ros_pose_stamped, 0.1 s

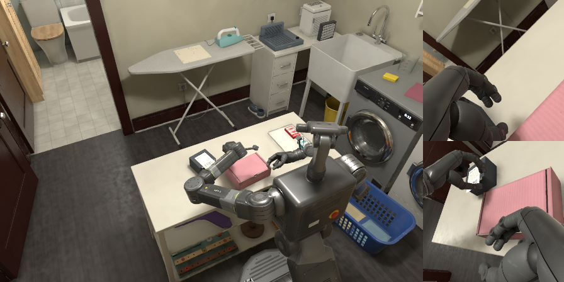R 340 -69 963, -28 93 -24, 91 17 -38, 25, tips 16 27 124, 23 67 125, 6 67 125, -10 40 65, -21 39 59. L 537 62 931, 19 -2 -98, -96 22 -19, 30, tips 15 -26 124, 23 -70 125, 6 -71 125, -10 -40 66, -21 -39 59. Base. Camera -550 685 2209, 67 -31 -68, -44 -90 -2
right_pose: {position: {x: 0.3399, y: -0.0692, z: 0.9634}, orientation: {x: -0.587, y: -0.525, z: -0.262, w: 0.557}}
right_gripper: {position: 0.0251}
right_thumb: {thumb_x: 0.0157, thumb_y: 0.0268, thumb_z: 0.1238}
right_index: {index_x: 0.0230, index_y: 0.0668, index_z: 0.1249}
right_middle: {middle_x: 0.0063, middle_y: 0.0669, middle_z: 0.1245}
right_ring: {ring_x: -0.0100, ring_y: 0.0399, ring_z: 0.0650}
right_little: {little_x: -0.0213, little_y: 0.0394, little_z: 0.0588}
left_pose: {position: {x: 0.5369, y: 0.0619, z: 0.9312}, orientation: {x: -0.622, y: 0.777, z: -0.066, w: 0.070}}
left_gripper: {position: 0.0299}
left_thumb: {thumb_x: 0.0153, thumb_y: -0.0258, thumb_z: 0.1239}
left_index: {index_x: 0.0235, index_y: -0.0703, index_z: 0.1254}
left_middle: {middle_x: 0.0062, middle_y: -0.0710, middle_z: 0.1251}
left_ring: {ring_x: -0.0095, ring_y: -0.0399, ring_z: 0.0659}
left_little: {little_x: -0.0211, little_y: -0.0391, little_z: 0.0593}
base: {forward: 0.0000, left: 0.0000, turn_left: 0.000}

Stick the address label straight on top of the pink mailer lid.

right_pose: {position: {x: 0.3580, y: -0.0742, z: 0.9592}, orientation: {x: -0.585, y: -0.590, z: -0.244, w: 0.501}}
right_gripper: {position: 0.0260}
right_thumb: {thumb_x: 0.0147, thumb_y: 0.0248, thumb_z: 0.1248}
right_index: {index_x: 0.0240, index_y: 0.0688, index_z: 0.1259}
right_middle: {middle_x: 0.0063, middle_y: 0.0689, middle_z: 0.1255}
right_ring: {ring_x: -0.0099, ring_y: 0.0399, ring_z: 0.0660}
right_little: {little_x: -0.0211, little_y: 0.0388, little_z: 0.0590}
left_pose: {position: {x: 0.5389, y: 0.0840, z: 0.9289}, orientation: {x: -0.653, y: 0.739, z: -0.109, w: 0.124}}
left_gripper: {position: 0.0351}
left_thumb: {thumb_x: 0.0152, thumb_y: -0.0218, thumb_z: 0.1247}
left_index: {index_x: 0.0235, index_y: -0.0722, index_z: 0.1260}
left_middle: {middle_x: 0.0065, middle_y: -0.0727, middle_z: 0.1256}
left_ring: {ring_x: -0.0096, ring_y: -0.0399, ring_z: 0.0666}
left_little: {little_x: -0.0209, little_y: -0.0391, little_z: 0.0599}
base: {forward: -0.0001, left: 0.0000, turn_left: 0.000}
